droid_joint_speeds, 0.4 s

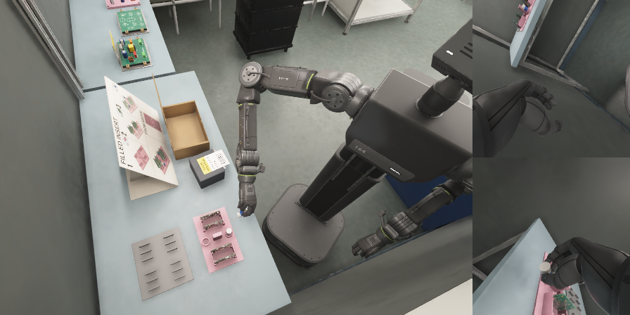R joints 8 74 -47 115 45 -9 -10, 433 -256 927, 43 4 -90, 52 81 28, 12, tips 12 27 105, 20 53 106, 5 51 105, -8 35 48, -18 34 44. L joints -49 18 -10 129 -1 -42 -19, 224 187 818, 11 26 -96, -81 58 7, 28, tips 12 -19 105, 19 -59 105, 6 -60 105, -8 -33 55, -18 -33 50. Torso joints 840. Base. Camera 728 -132 1839, -43 -28 -86, -63 77 7

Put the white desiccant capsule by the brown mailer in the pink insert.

[-0.28, -0.10, 0.34, -0.05, 0.11, 0.00, 0.47, 1.00, 0.000, 0.000, 0.000, 0.000, 0.000, 0.000, 0.000, 0.000, 0.000, 0.000, 0.000, 0.000, 0.000, 0.000, 0.000, 0.00, 0.00, 0.00, 0.00, 0.00, 0.00, 0.00, 0.67, 0.000, 0.000, 0.000, 0.000, 0.000, 0.000, 0.000, 0.000, 0.000, 0.000, 0.000, 0.000, 0.000, 0.000, 0.000, 0.000, 0.000, 0.000, 0.000]
